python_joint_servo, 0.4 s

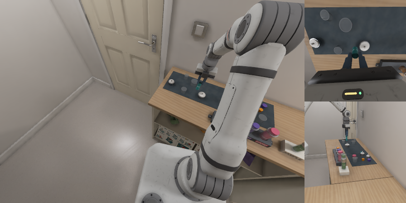R joints 2 32 102 0 46 8, 596 -18 987, 0 0 -100, -18 -98 0, 19. Torso joints 549. Base. Camera -6 166 1569, 55 12 -83, 22 -98 0
arm.servo_j([0.034, 0.553, 1.783, 0.003, 0.803, 0.142])
arm.gripper.move(0.019)
torso.move(0.549)
base.move(0.000, 0.000, 0.000)

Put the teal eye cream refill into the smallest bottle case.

arm.servo_j([0.165, 0.382, 1.974, 0.002, 0.786, 0.118])
arm.gripper.move(0.013)
base.move(0.000, 0.000, -0.001)
